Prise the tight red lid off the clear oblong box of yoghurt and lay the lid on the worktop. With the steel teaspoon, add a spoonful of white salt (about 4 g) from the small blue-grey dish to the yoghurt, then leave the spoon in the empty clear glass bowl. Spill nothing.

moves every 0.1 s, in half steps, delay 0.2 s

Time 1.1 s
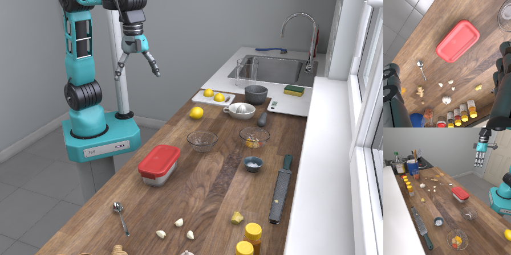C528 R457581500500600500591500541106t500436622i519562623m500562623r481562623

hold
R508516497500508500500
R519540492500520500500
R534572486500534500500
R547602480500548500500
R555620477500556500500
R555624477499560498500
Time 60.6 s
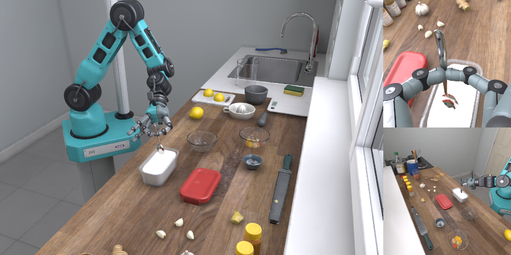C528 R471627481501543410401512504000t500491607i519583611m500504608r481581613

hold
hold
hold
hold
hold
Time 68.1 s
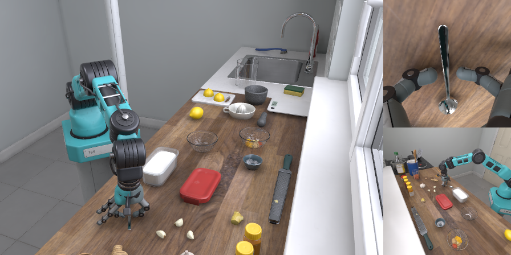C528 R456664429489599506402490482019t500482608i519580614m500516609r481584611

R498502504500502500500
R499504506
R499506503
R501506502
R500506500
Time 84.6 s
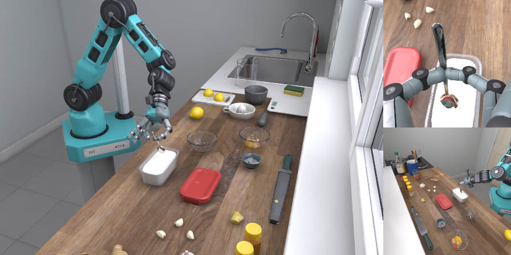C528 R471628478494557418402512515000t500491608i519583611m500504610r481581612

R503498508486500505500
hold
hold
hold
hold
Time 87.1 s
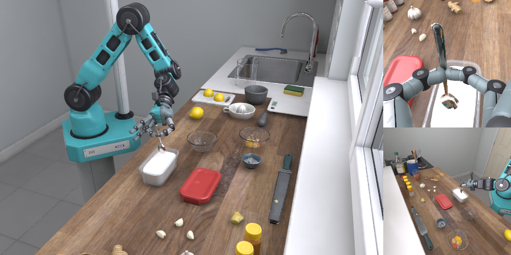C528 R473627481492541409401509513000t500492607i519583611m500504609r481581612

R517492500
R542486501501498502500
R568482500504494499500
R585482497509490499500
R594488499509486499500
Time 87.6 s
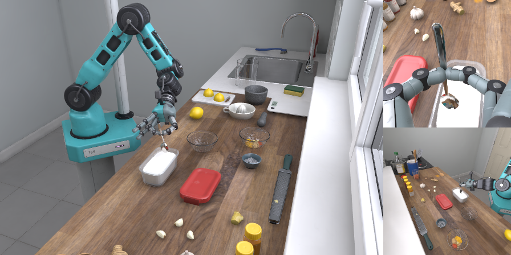C528 R477626481492541409401508512000t500492607i519583611m500504609r481581612

R595496498509486499500
R598500498509484499500
R597500497508484497500
R597502500508484497500
R597502500508486497500
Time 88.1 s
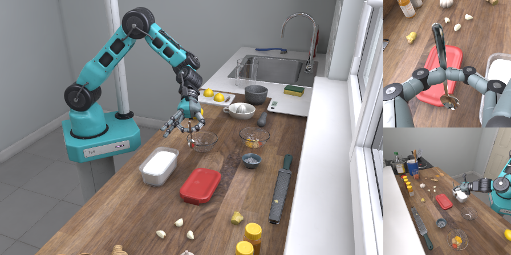C528 R501623481502548412400508502000t500492607i519583611m500504609r481581612

R597502500506484498500
R598502501506484498500
R596502502507484495500
R596504502507484495500
R595508501505484497500
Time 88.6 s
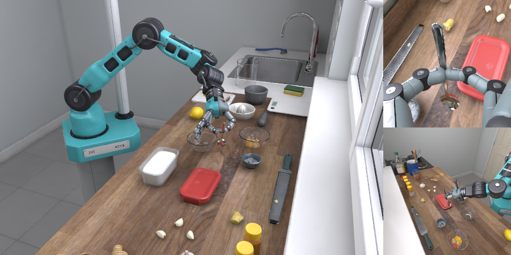C528 R527624481514554417401510489000t500492607i519583611m500504609r481581612

R590518501505484497500
R568536500503486498500
R543550500502490499500
R522550500
R507538500501498497500m500494496r500500501
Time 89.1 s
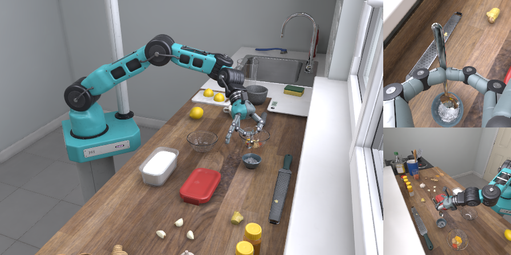C528 R550628482526557423404513477000t500492607i519583611m500504609r481581612

R500520500t500504498m500493496r500499501
Ri500499500m500492495
Rt500505497i500499501
Ri500499501m500491494r500499501
R499498498t500506496i500497502m500490493r500499501
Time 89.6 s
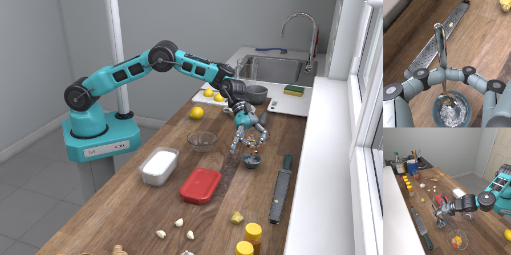C528 R553636482529557423404514475000t500492607i519583612m500503609r481580613

R493494493501504504500i500499501m500489492r500498501
R483488482501510509500
R467486469502512511500t500503499i500499501m500494496
R454488457501510509500t500503499i500500499r500501500
R443494452502506506500t500504498m500494496
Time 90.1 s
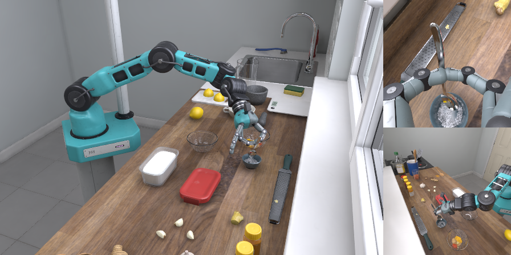C528 R551635480525559423403512478000t500493606i519581613m500502608r481578615

R441504453503504505500m500493495
R441504453t500505498m500492495r500501499
R443504452504502502500t500505497m500491494r500502498
R440504451t500506497m500490493r500502499
R440506451502500503500t500502499i500498501m500495497r500494504
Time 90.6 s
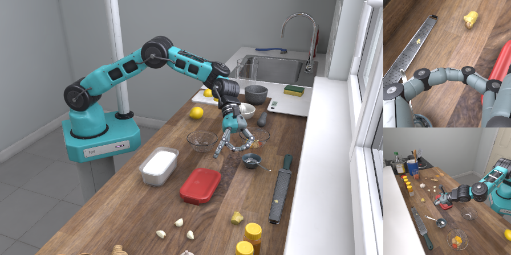C528 R537634468517561423402507483000t500493607i519578615m500503609r481579614

R441504453502500503500t500500499i500499500m500498499r500494504
R440504454504502502500t500500499i500502498r500496503
R436506456504502502500i500505496m500498498r500498501
R437504458r500499500
R436504459504502502500t500501500i500506496r500500499
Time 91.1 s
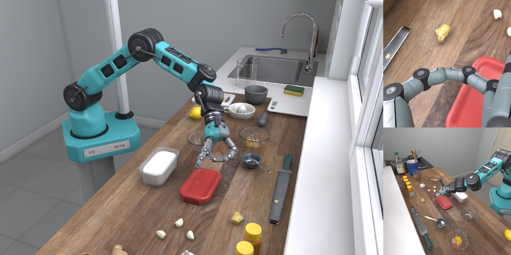C528 R522636455515563424401505484000t500492607i519574618m500503609r481575617

R434504460505502504500
R432504464505502504500r500502499
R431504467505502504500i500503498
R431504467
R431504467504502502500
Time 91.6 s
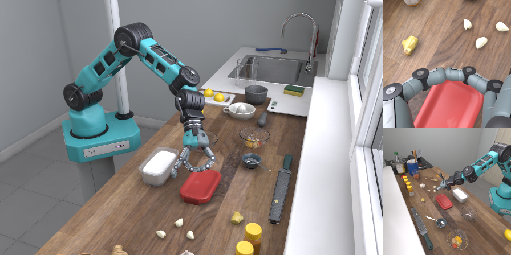C528 R504637445512566426401503486000t500492607i519579615m500504609r481575616

R433504469505502504500
R431506470508502504500
R429510474509502503500
R427512477509502503500
R428516484512502504500
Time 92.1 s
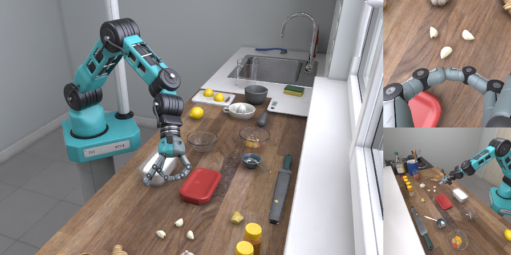C528 R486638436509570429401500488000t500492607i519580614m500504609r481576616

R428518486515502504500
R428522491518502505500
R429526492519502504500
R435526493522502504500
R442526493523500506500
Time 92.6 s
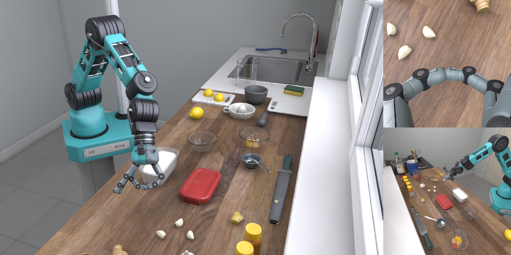C528 R467643432505578438401498489000t500492607i519580614m500504609r481576616

R459526494526500506500
R471526493528502505500
R483524492529502504500
R487522492529500504500
R492522491529500504500
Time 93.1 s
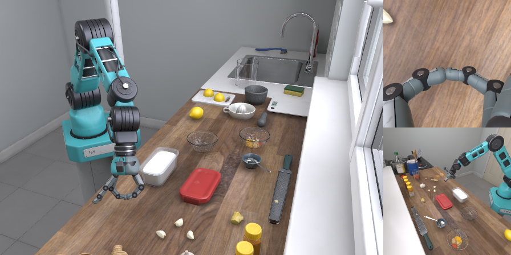C528 R454650430500590457401496490000t500492607i519580614m500504609r481576616

R493522490527500504500
R497522492527500504500
R500520493528500505500
R502520492529500504500
R499520491529502504500
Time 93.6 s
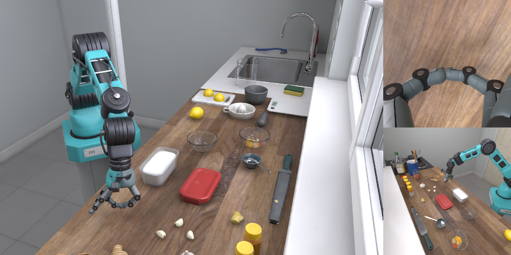C528 R452656429497598481401494489000t500492607i519580614m500504609r481576616

R498522494528500502500
R502522496527500504500
R501518497523500501500
R501512497516500502500
R499506498508500502500
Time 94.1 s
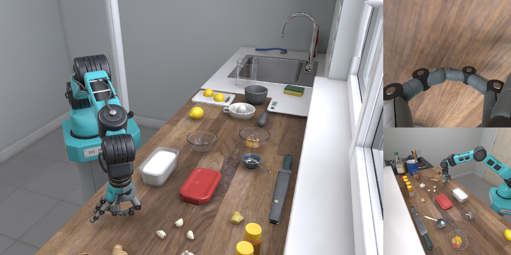C528 R452661427493599507401493488000t500492607i519580614m500504609r481576616

hold
hold
hold
R505482504
R510464508
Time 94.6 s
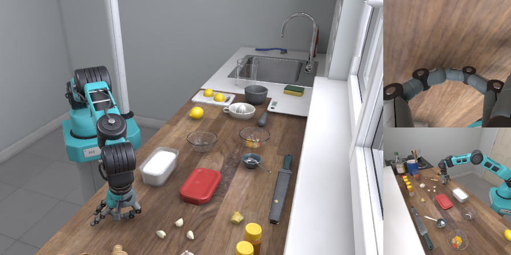C528 R452663427491599515401493487000t500492607i519580614m500504609r481576616

R518442512
R522432514
R519436514
R514454510
R508474504
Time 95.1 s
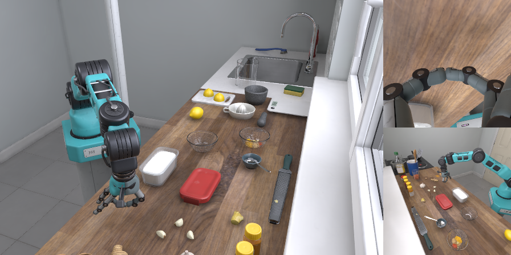C528 R455652430492599514401493487000t500492607i519580614m500504609r481576616

hold
hold
hold
Rt500498502i500499500m500500501
Rt500488511i500496503m500513511r500496503
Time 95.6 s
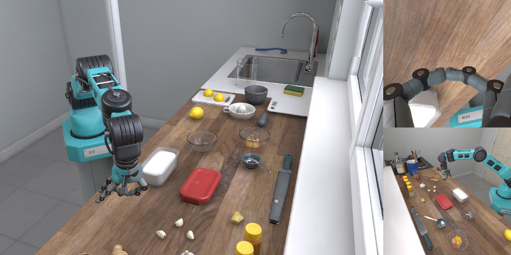C528 R457646431492599514401493487000t500492607i519580614m500504609r481576616

Rt500467518i500491506m500530518r500491505
Rt500450513i500487506m500551513r500488506
Rt500456506i500490505m500543505r500490505
Rt500469498i500493503m500527498
Ri500496501m500515496
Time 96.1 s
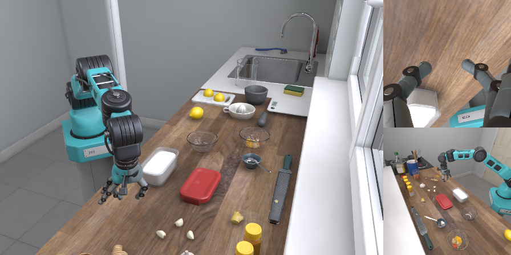C528 R457646431491599514401493487050t500467624i519571620m500532627r481569620

Ri500497501
hold
R508494504499498498500t500503499i500496500m500498499r500496500
R521486510495494493500t500507499i500493500m500493499r500493500
R541476518490490490500t500509499i500490500m500491500r500490500
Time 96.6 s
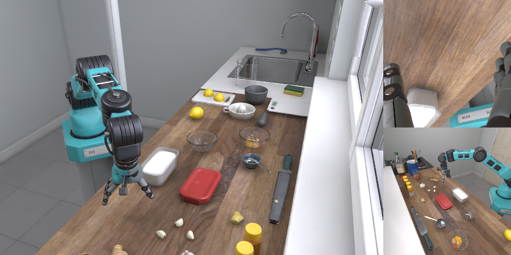C528 R457646431491599514401493487106t500436622i519563623m500562624r481563623

R556468525485486486500t500510499i500490500m500490500r500490500
R567464531483484482500t500509500i500490500m500490500r500489500
R572464531485482479500t500508500i500490500m500489500r500489500
R573468533486482476500t500506500i500489500m500489500r500489500
R573474533488484475500t500506500i500488500m500489500r500489500
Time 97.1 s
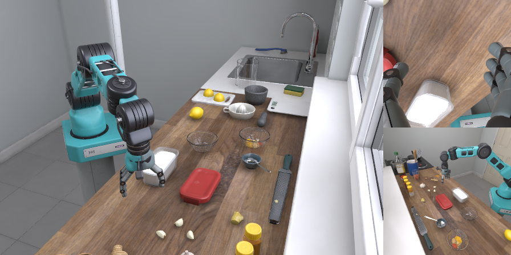C528 R468639436501600504403502478086t500448622i519549623m500549624r481549624

R572476531489484473500t500506499i500488500m500489500r500489500
R571482529492486471500t500507499i500488500m500489500r500489500
R569486530494486470500t500509500i500488500m500488500r500489500
R569490530494486470500t500509500i500488500m500488500r500488500
R568494529496488469500t500510500i500495500m500495500r500494500
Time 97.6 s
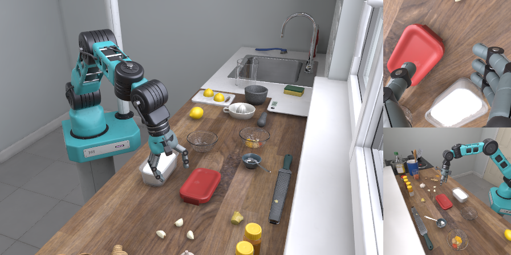C528 R488633444524597496410520462061t500457622i519533623m500533623r481533624

R568498529499488470500t500510500i500495500m500495500r500494500
R565504528503490469500t500510500
R565506528503490469500t500511500
R564510527505490468500t500509498i500494499m500494499r500494499
R565514528506492467500t500501500i500499500m500499500r500500499
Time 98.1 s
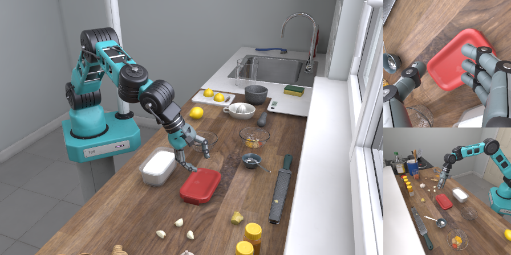C528 R507631452549587498423543453038t500469622i519522623m500523624r481522624

R563518525507492468500t500502500
R563518525509492470500t500502500i500502500r500502500
R560522524510494469500m500501500
R561526526513494469500
R560528524513494469500
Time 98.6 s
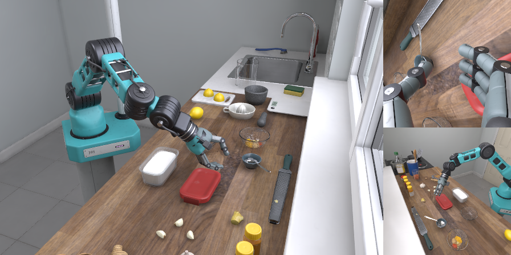C528 R524635460571570507442565450029t500476622i519520623m500520623r481520623

R560532524514494471500
R557532524515496473500
R556534522515496475500
R548532518509496482500
R538528513506498491500
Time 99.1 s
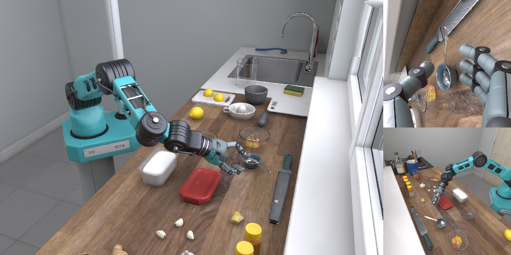C528 R540642467586547519463583458028t500478622i519521623m500521623r481521623

R527522508
R519516504
R511510502
hold
hold
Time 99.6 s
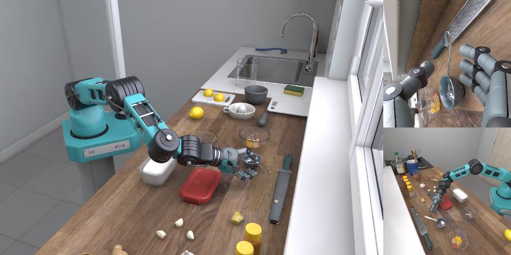C528 R550648470589539522471588462028t500478622i519521623m500521623r481521623

R502500499
hold
R500500500
R503500501
R506502501
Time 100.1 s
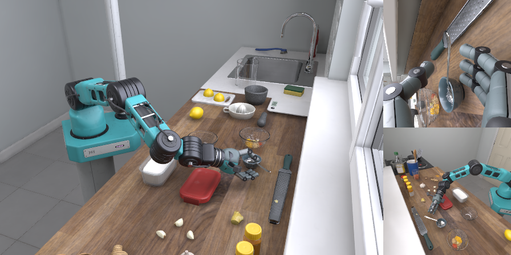C528 R550649470589539522471588462028t500478622i519521623m500521623r481521623

R513506501501498502500
R518510502
R522512504501498502500
R522510504501498502500
R524510503503498501500
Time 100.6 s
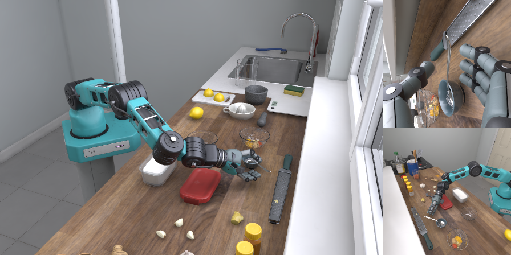C528 R553650470589540523471588462028t500478622i519521623m500521623r481521623

R524510503503498501500
R519510504501496502500
R514506503
R508506502
hold
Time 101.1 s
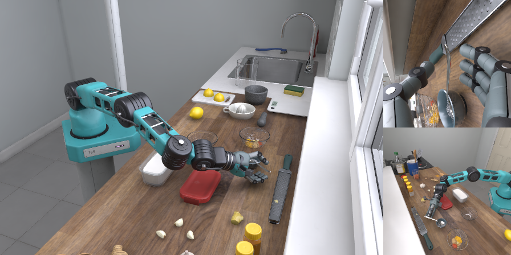C528 R559653471588541526470588462028t500478622i519521623m500521623r481521623

R502500499
hold
hold
hold
Rt500503500i500497500m500496500r500497500
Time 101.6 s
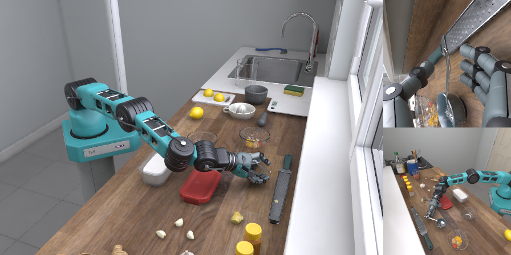C528 R560653472587541526471588462028t500478622i519521623m500521623r481521623

R497500499t500505500i500495500m500494500r500495500
hold
Rt500504500i500495500m500494500r500495500
Rt500504500i500495500m500494500r500495500
Rt500504500m500494500r500495500
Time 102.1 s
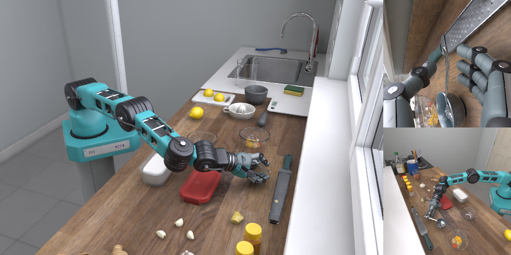C528 R560653472587541526470588462020t500481622i519517623m500516623r481517623

Rt500504500i500495500m500494500r500495500
Rt500504500i500495500m500494499r500495500
Rt500504500i500495500m500494499r500495500
Rt500504500i500495500m500495500r500495500
Rt500504500i500495500r500495500
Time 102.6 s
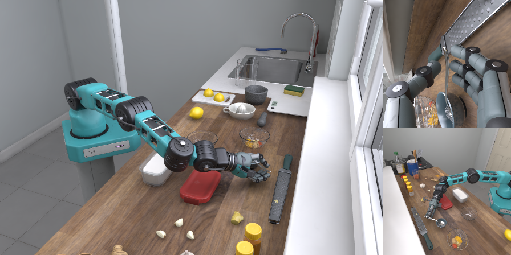C528 R560653472587541526470588462007t500486622i519511623m500508623r481510623

Rt500505500i500495500r500495500
Rt500504498i500498499m500497498r500498499
Rt500513493i500494496m500491495r500494496
Rt500521487i500490494m500486493r500489494
Rt500523485i500489494m500485492r500488493
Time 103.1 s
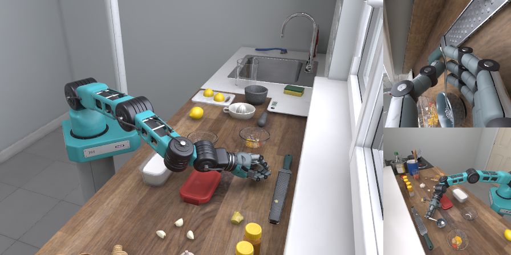C528 R560653472587541526470588462000t500490622i519504623m500505624r481504623

Rm500485492r500488494
Rt500522487
Rt500521487m500484492
hold
R500496500498500501500
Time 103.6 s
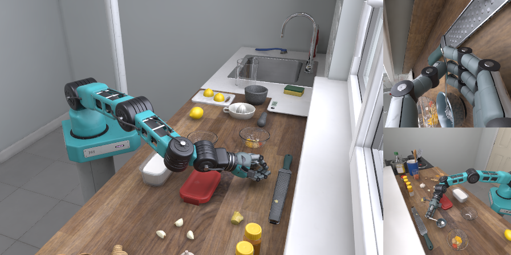C528 R560653472587541526470588462000t500493620i519503621m500504623r481503622

R501490502495502503500
R501484502489504505500
R501478502483504507500
R502474503480504509500
R502472506479506512500
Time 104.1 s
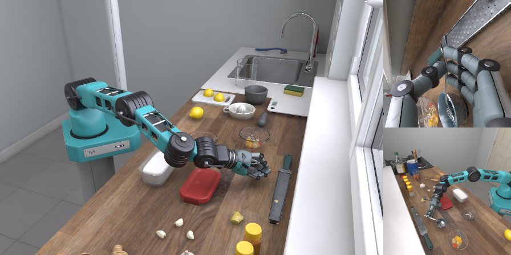C528 R560652472587543523468586459000t500493620i519503621m500504623r481503622

R502472506479506512500
R502474506478506510500
R502478506478506510500
R503478508478506510500
R506478508478506510500
